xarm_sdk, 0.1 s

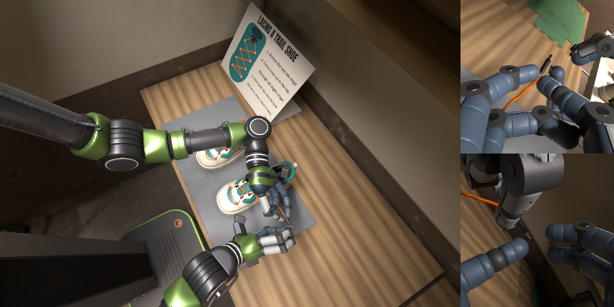R 519 -165 224, 99 -14 3, -7 -33 94, 15, tips 0 -16 130, 12 15 131, -12 15 130. L 525 -124 210, 10 -88 -46, -83 -32 44, 0, tips 0 8 145, 12 -6 145, -12 22 98. Base. Camera 361 -136 800, 19 37 -91, 89 -45 0
right.set_servo_cartesian([518.7, -164.8, 223.7, 88.4, -19.4, 82.7])
right.set_gripper_position(98)
right.move_thumb(0.0, -16.4, 129.7)
right.move_index(11.5, 15.4, 130.6)
right.move_middle(-11.5, 15.1, 130.5)
left.set_servo_cartesian([525.2, -124.3, 210.3, 135.7, -50.5, -31.8])
left.set_gripper_position(0)
left.move_thumb(0.0, 8.0, 144.9)
left.move_index(11.5, -6.4, 145.2)
left.move_middle(-11.5, 21.8, 97.8)
base.move(0.0, 0.0, 0.0)

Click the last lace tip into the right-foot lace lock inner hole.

right.set_servo_cartesian([508.4, -170.3, 227.1, 88.3, -19.4, 82.7])
right.set_gripper_position(100)
right.move_thumb(0.0, -16.3, 128.9)
right.move_index(11.5, 15.5, 130.5)
right.move_middle(-11.5, 15.7, 130.0)
left.move_thumb(0.0, 8.0, 144.6)
left.move_index(11.5, -4.8, 144.7)
left.move_middle(-11.5, 21.3, 98.1)
base.move(0.0, -0.1, 0.0)
